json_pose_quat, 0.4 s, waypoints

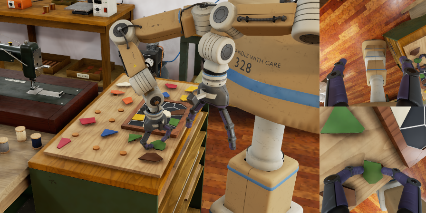R 171 -360 18, -20 -9 -98, -97 18 18, 37, tips 0 -27 130, 0 26 130. L 346 18 304, 0 0 -100, 0 -100 0, 126, tips 0 75 146, 0 -74 147. Base. Camera 1090 588 853, -62 -64 -45, -72 69 1
{"right": {"position": [0.171, -0.360, 0.018], "rotation": [0.106, 0.641, -0.760, -0.031], "gripper": 0.037, "thumb": [0.000, -0.027, 0.130], "index": [0.000, 0.026, 0.130]}, "left": {"position": [0.346, 0.018, 0.304], "rotation": [0.001, -1.000, 0.000, 0.001], "gripper": 0.126, "thumb": [0.000, 0.075, 0.146], "index": [0.000, -0.074, 0.147]}, "base": [0.000, 0.000, 0.000]}

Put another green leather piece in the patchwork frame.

{"right": {"position": [0.170, -0.360, 0.035], "rotation": [0.031, 0.644, -0.764, -0.009], "gripper": 0.035, "thumb": [0.000, -0.026, 0.130], "index": [0.000, 0.025, 0.130]}}
